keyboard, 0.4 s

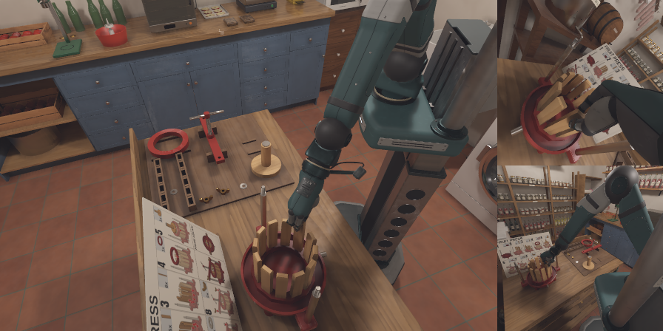R 98 598 376, -4 100 -3, -64 -5 -77, 1, tips 15 34 124, 16 57 126, 6 45 65. Base. Camera 774, -3 71 70, 100 5 0

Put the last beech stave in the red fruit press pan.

> d3 f12 s2 x1
